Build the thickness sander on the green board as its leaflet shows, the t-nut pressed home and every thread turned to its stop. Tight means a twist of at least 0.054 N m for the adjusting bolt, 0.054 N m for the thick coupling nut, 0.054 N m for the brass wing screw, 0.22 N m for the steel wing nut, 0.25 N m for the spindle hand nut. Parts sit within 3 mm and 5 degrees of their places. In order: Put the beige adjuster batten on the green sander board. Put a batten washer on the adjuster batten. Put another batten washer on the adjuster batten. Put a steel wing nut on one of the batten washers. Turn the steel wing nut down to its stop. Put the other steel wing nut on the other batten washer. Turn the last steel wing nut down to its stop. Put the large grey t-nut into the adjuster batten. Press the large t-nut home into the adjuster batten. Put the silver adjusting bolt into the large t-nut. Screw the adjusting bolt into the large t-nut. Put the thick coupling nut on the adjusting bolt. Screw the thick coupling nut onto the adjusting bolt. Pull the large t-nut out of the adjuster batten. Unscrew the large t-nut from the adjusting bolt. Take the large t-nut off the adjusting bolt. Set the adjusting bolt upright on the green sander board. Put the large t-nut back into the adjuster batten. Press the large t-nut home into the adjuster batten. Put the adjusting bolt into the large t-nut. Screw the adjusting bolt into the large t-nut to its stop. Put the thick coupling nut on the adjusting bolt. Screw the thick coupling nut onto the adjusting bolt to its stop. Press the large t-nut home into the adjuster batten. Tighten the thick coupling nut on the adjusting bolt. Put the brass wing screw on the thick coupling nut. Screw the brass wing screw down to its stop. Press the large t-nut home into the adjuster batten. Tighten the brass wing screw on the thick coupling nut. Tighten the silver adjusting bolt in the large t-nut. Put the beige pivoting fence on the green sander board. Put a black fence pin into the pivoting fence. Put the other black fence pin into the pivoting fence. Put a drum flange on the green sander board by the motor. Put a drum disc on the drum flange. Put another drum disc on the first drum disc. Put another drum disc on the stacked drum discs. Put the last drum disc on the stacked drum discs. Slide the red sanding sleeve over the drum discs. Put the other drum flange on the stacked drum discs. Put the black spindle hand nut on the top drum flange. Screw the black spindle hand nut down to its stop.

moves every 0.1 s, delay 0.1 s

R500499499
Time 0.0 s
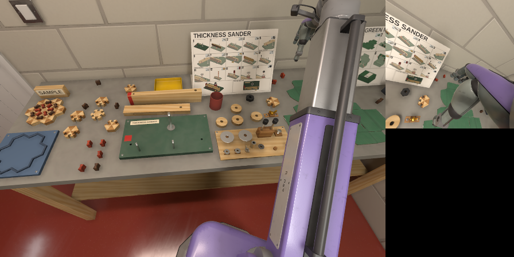C552 R589584406500600500534500594093t515490622i521603619m504605623r487605619l472601598e578546358

hold
Ri501500500r500493502l500498501
Ri502500500m501500500r500464501l501481507
Rm502500500r501442485l504457503
Rm502500500r503440464l509440482
Ri501500500r504462462l509452467
Rr503484473
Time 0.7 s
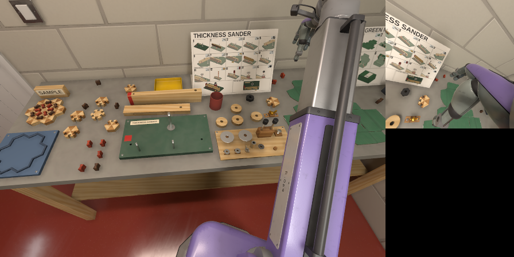C552 R589584406500600500534500594093t515490622i523603619m506605623r489547607l475558602e577546358

Rr501498490l502495487
Rr500499495l502498497
R501497499l501499498
R501493499r500499497e501494500
R501487498e500487499
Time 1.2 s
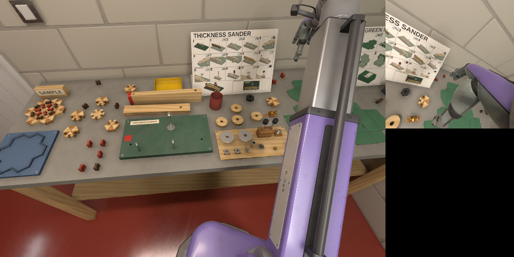C552 R589584406500600500534500594093t515490622i524603619m506605623r491532580l481532573e578546358

R501481498l501500499e501482499
R501475499l501500499e500476500
R500472499e500474501
R500471499e499472500
R500474499e500475500
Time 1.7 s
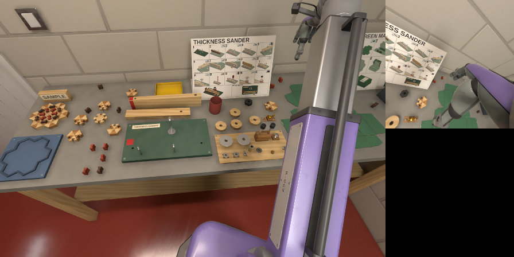C552 R590583406500600500534500594093t515490622i524603619m506605623r491532579l481532571e578545358

R501478499e500478500
R501478499e500478500
R501476498e500477500
R500474498e500475500
R500475499e500476500
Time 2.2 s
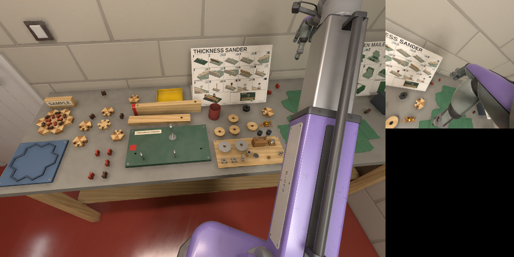C552 R590583406500600500534500594093t515490622i524603619m506605623r491532578l481532571e578545358

R500476499e500477500
R501479499e500479500
R501477498e500478500
R501476499e501477500
R500477499e500478500
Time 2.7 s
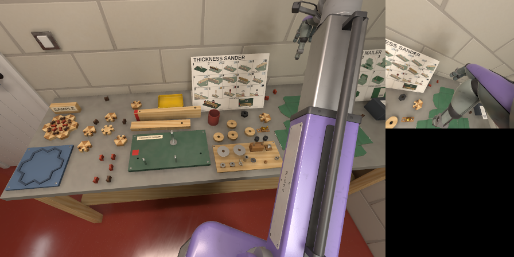C552 R590583406500600500534500594093t515490622i524603619m506605623r491532578l481532571e578545358

R500481499e499481500
R500482498e499482499
R501484498e500484499
R501489499
hold
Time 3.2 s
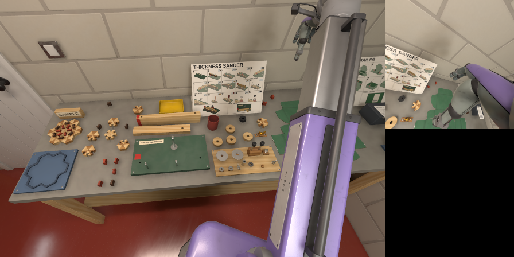C552 R589584406500600500534500594093t515490622i524603619m506605623r491532578l481532571e578546358

hold
hold
hold
hold
B500505500
B499513500
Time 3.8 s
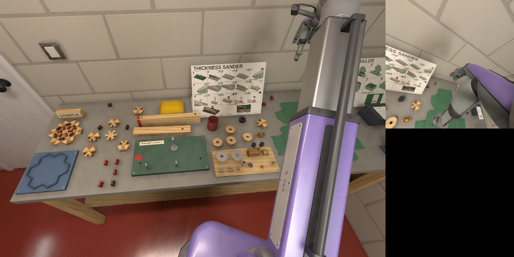C552 R590584406500600500534500594093t515490622i524603619m506605623r491532578l481532571e578546358

B499516500
B499511500
R501499498
hold
hold
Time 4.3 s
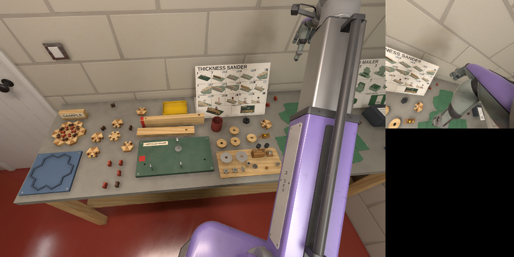C552 R590584406500600500534500594093t515490622i524603619m506605623r491532578l481532571e578546358

hold
hold
hold
hold
R487510498502497500500t500503500i500498501m500497500
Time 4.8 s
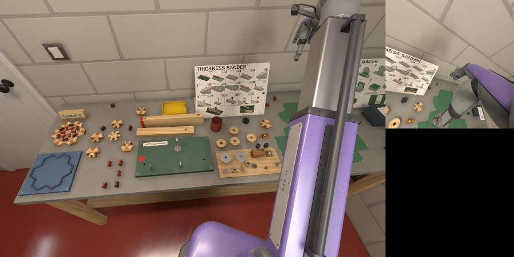C552 R589584406500600500534500594093t515490622i524603619m506605623r491532578l481532571e578546358

R472521497504494500500t500507500i500495502m500493500
R460530495504493499500t500510500i500492503m500490500
R456533495503494499500t500511500i500490503m500489500
R453535495503495500500t500511500i500489502m500489500
R453535496503495500500t500511500i500489501m500490500
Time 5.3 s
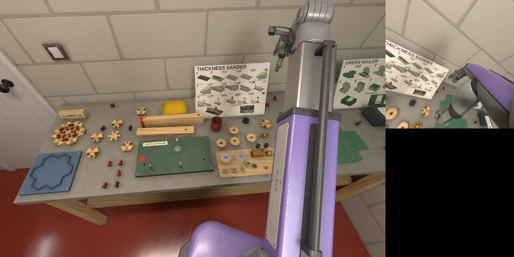C552 R573596405501600505525495597076t515502622i524593622m506593623r491532578l481532571e567557353

R454535496503496500500t500507500i500495501m500498500
R455535496502496500500t500509500i500496501m500495500r500499498l501500499
R454535496502496501500t500495500i500498500m500499500r500500499l501500500
R453535496502496501500t500497500i500498500m500495500
R454535496502496500500t500500499i500500499
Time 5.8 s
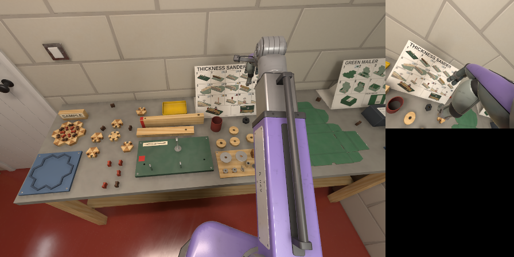C552 R549615404501600509518491598060t515510622i524584624m506585623r491531578l482532570e549575349

R454535495502496500500t500503500
R454535495502496500500t500504500i500498500
R454535496502497501500t501514499i499493501m500492499r500499498l501500499
R454535496502497501500t499500500i500498500m501500500r500499500l500501500
R454536496502496500500t500502500i500499500m500499500
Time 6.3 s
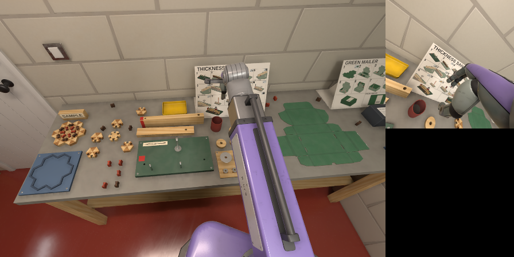C552 R526633403501599512512488598046t516518622i523580624m506579623r491531577l482532570e531591345

R455535496502496500500t501511498i500494500m500495499r500499497l501500498
R454535496502497500500t500498500i500502500m500502500r500501500l501500501
R454535496502497501500r500501500
R454535496503496501500t499491501
R455535496502496500500
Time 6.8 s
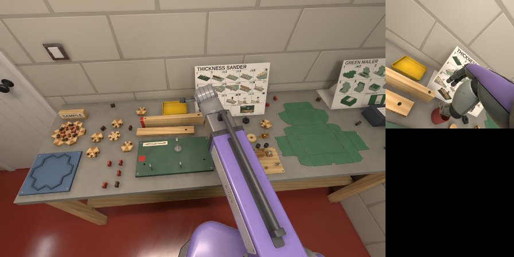C552 R502652402501599516507484599051t515516622i523582623m506581623r492532578l482532570e513607342

R455536496502496500500
R455536497502497500500
R455536496502497501500
R455536496502496500500
R456536496502496500500
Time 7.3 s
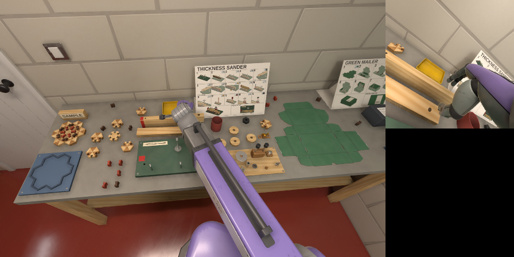C552 R479670401500598519501481598053t515513622i524582623m506582623r492532578l482532571e495623341

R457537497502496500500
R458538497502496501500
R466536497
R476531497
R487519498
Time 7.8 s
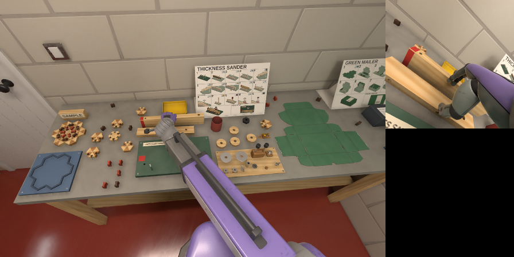C552 R459689400499597522495478597053t515513622i524582623m506582623r492532578l482532571e479640341

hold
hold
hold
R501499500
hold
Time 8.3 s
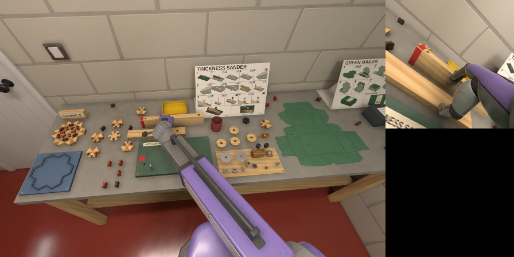C552 R456693399499598522495478597053t515513622i524582623m506582623r492532578l482532571e476644341

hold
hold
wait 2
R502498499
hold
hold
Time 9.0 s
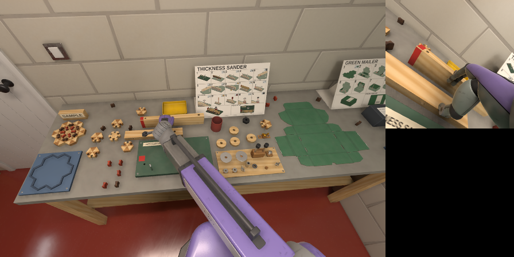C552 R457692399499598522495478597053t515513622i524582623m506582623r492532578l482532571e476644341

hold
R490495497501499500500
R478490494
R468487491
R466490490500499500500
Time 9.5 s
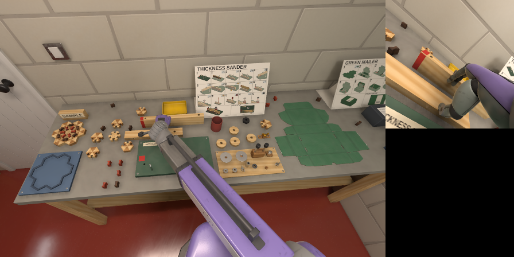C552 R451690398499597523494477597053t515513622i524582623m506582623r492532578l482532571e473643340

R472500492
R483510495500499500500
R492510498
hold
hold
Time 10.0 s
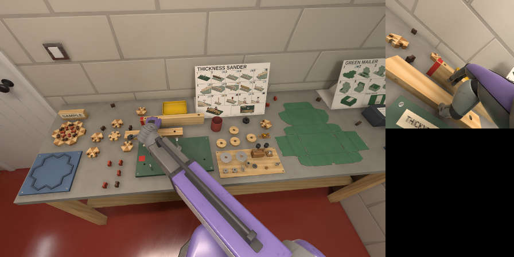C552 R441692395499597523493477597053t515513622i524582623m506582623r492532578l482532571e463644338

hold
R501499499
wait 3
R501501501494500499500
R500502503487500499500
R500504505484500499500
R500506504484500499500
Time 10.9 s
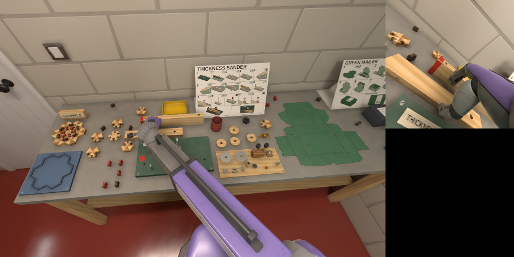C552 R441693396499599515493485599054t515513622i524582623m506582623r492532578l482532571e462642342

R500509501489500499500
R500510500
R501511499
R501512500
R501510500
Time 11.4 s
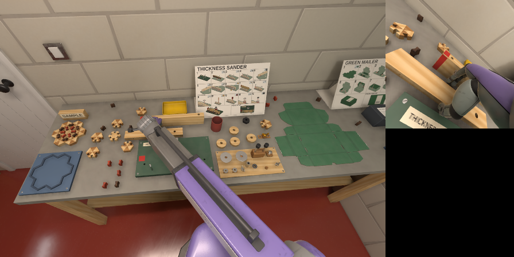C552 R440697396501600500493500600053t515513622i524582623m506582623r492532578l482532571e461642349

R501507500
hold
hold
Rt500499500
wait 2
Rt500503500i500499500m500497500
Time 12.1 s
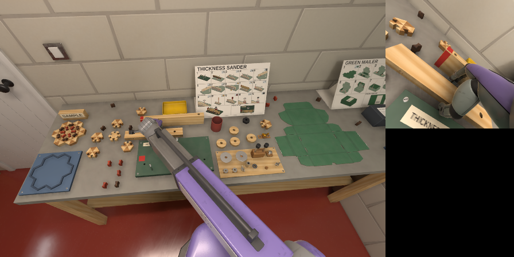C552 R441701396501600500493500600053t515514622i524582623m506582623r492532578l482532571e461645349

Rt500504500i500498500m500495500
Ri500497500m500495500
Rm500499500
Rt500498500i500498500m500501500
Rt500497500i500498500
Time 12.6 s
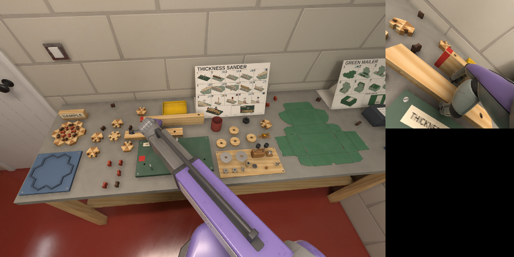C552 R441701396501600500493500600047t515517622i523580623m506578623r492532578l482532571e461645349

Ri500498500
Ri500498500
Ri500497500
Rt500501500i500501500m500499500
Rt501510499i500497500m500495499r500499498l500500499
Rt501519496i499493499m500490498r500499496l501499496
Rt502524494i499488499m499487497l502499496
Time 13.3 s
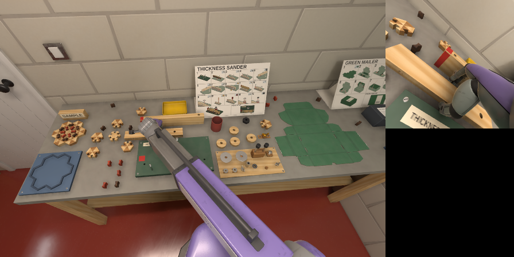C552 R441701396501600500493500600045t515517622i524577623m506577623r492531577l482532570e461645349

Rr500499496l502500496
Rm499487496r500499496l502500496
Ri499489498r500499496l501499496
Rr500499496l501499496
Rm500488497r500499496l501499496
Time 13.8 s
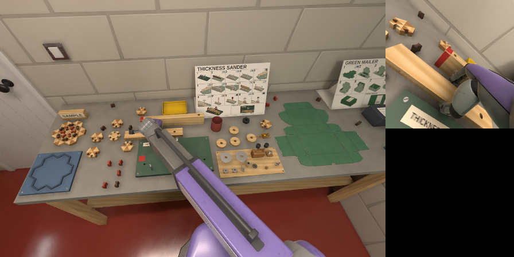C552 R441701396501600500493500600042t515518622i523576623m506576623r492530572l483531563e461645349

Rr500499496
Rr500499496l500500498
R501493499r500499496l500501498
R501486499
R501476500t501522494r500500496l500501499
R500469500
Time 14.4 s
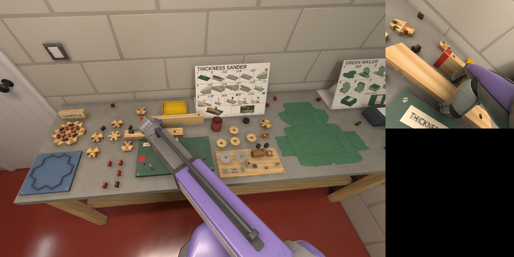C552 R441698396500600500493500600042t515518622i523576623m506576623r492528566l483531558e461643349

R500465503
R500465508
R499467520
R498471530
R497477532
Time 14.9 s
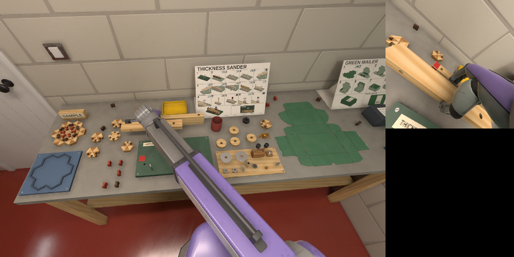C552 R440683400501600500493500600042t515518622i523576623m506576623r492528564l483531557e461630352

R499482528
R500489516
hold
R500498499
hold
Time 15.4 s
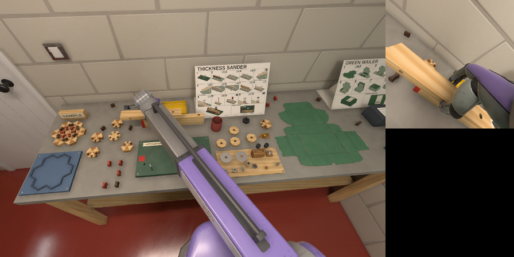C552 R439676411501600499493501600042t515518622i523576623m506576623r492528564l483531557e459624363

hold
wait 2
B497502500
B493505500
R500498499 B487508500
B482512500
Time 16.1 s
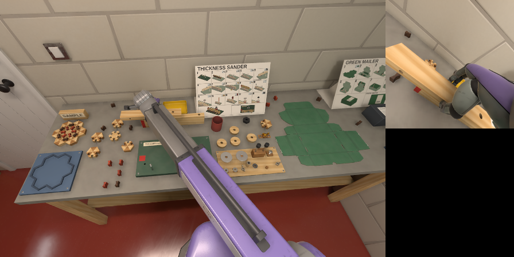C552 R439676411500600500493500600042t515518622i523576623m506576623r492528564l483531557e459624362

B477515500
B471519500
B467521500
B462525500
B458527500
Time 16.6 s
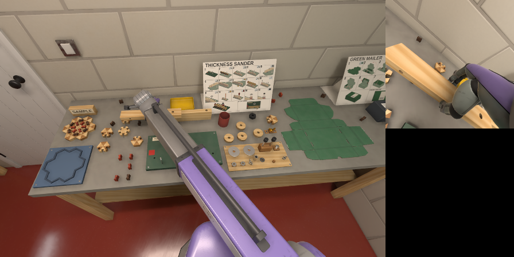C552 R439676411500600500493500600042t515518622i523576623m506576623r492528564l483531557e459624362

B454530500
B451532500
B449534500
B446535500
B443537500
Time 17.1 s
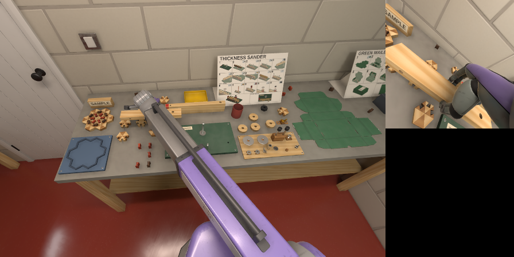C552 R439676411500600500493500600042t515518622i523576623m506576623r492528564l483531557e459624363

B442538500
B441538500
B441538500
Rt500522494i500490499 B441538500
B442539500
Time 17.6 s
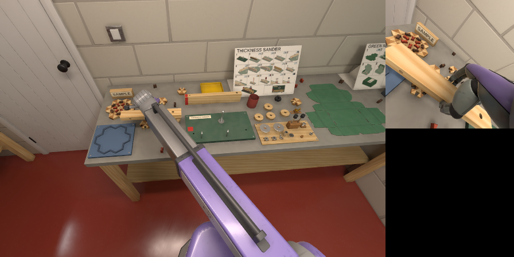C552 R439676411501600500493500600042t515518622i523576623m506576623r492528564l483531557e459624363

B443538500
B445536500
B446534500
B448533500
B453531500
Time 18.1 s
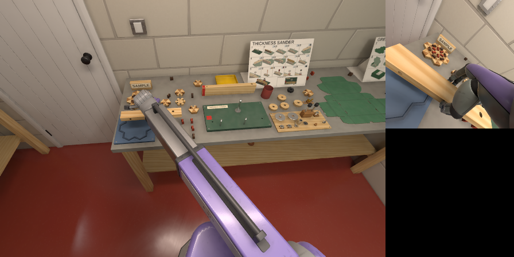C552 R439676411501600500493500600042t514518622i524576623m506576623r492528564l483531557e460624363

B456529500
B460526500
B464523500
Rt502522494 B469521500
B473517500
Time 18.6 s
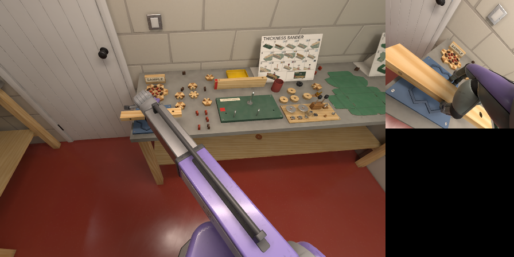C552 R440676411501600500493500600042t514518622i524576623m506576623r492528564l483531557e460624363

B479514500
B484510500
B490507500
hold
hold
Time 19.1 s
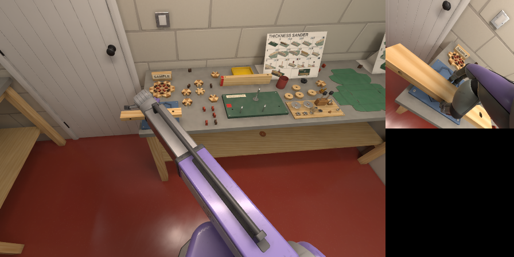C552 R440676411501600500493500600042t514519622i524576623m506576623r492528564l483531557e460624363

Rt503522494m499487496
hold
hold
R518500500
R537502500
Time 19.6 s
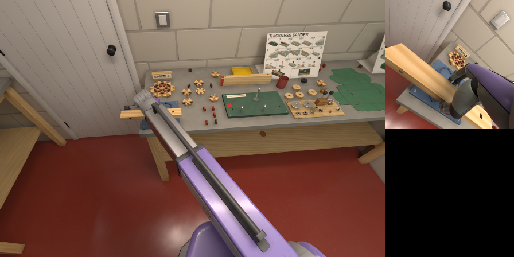C552 R439676411501600500493500600042t516518622i524576623m506576623r492528564l483531557e459624363

R552503500
R557504500
R559504501
R560505501
R559504501
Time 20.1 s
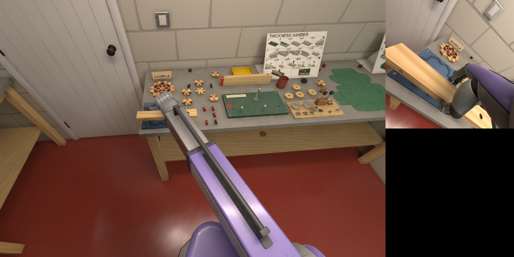C552 R463678411500600500493500600042t516518622i524576623m506576623r492528564l483531557e481626361

R560504501
R559504501
R560504501
R560505501
R560505501
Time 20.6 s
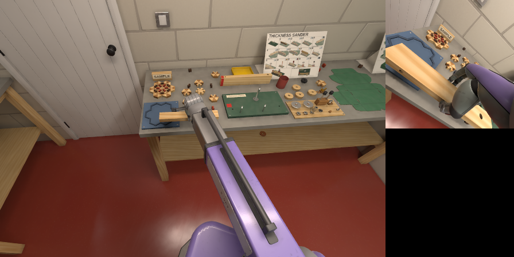C552 R493681412500600500493500600042t516518622i524576623m506576623r492528564l483531557e506628361

R559505501
R559504501500499499500
R560504500
R560504500
R559505500t500522494i498489499m500488497
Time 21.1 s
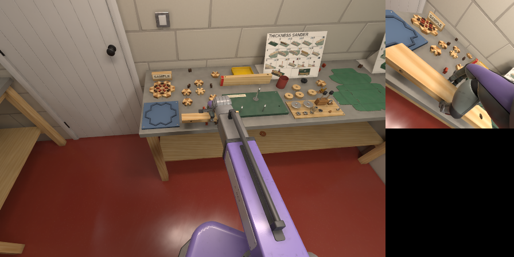C552 R522684413500600500492500600042t516518622i524576623m506576623r492528564l483531557e531631361

R559505501
R560506501
R559505501
R559506500
R559506500
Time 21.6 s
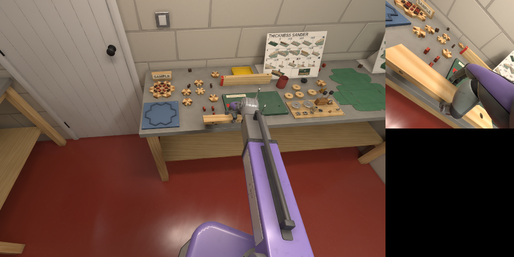C552 R552688414500600500492500600042t515518622i523576623m506576623r492528564l483531557e555634361

R560507500
R560507501500500500500
R559509501
R556511501
R547515500
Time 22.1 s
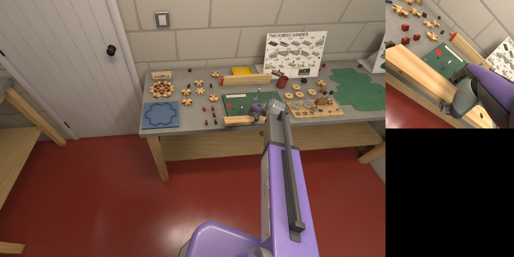C552 R581692414500600500491500600042t515518622i523576623m506576623r492528564l483531557e580638363

R536517499
R519512499
R507504499
hold
hold
